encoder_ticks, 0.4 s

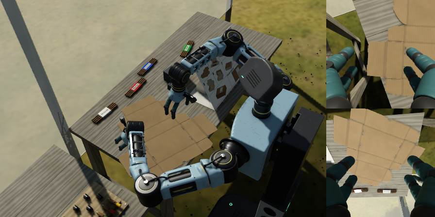R joints 112 14 -91 95 106 -92 -4, 417 19 339, 9 -2 -100, 7 100 -1, 83, tips 19 -49 131, 19 51 131, -19 51 131, -19 -51 131. L joints 81 56 -88 103 70 -60 120, 573 205 189, 44 -17 -88, -36 -93 0, 83, tips 19 49 131, 19 -50 131, -19 -50 131, -19 50 132. Torso joints 731. Base. Camera -176 868 1495, 41 -52 -75, -82 -57 -6
3317,2203,1012,3133,3251,996,1998,83,19,-49,131,19,51,131,-19,51,131,-19,-51,131,2970,2680,1043,3217,2841,1362,3418,83,19,49,131,19,-50,131,-19,-50,131,-19,50,132,731,0,0,2048

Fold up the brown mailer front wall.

3312,2335,929,3293,3145,1065,2064,50,19,-30,131,19,33,131,-19,33,131,-19,-33,131,2969,2624,1021,3125,2850,1407,3383,51,19,31,131,19,-33,131,-19,-33,131,-19,33,131,729,0,0,2048
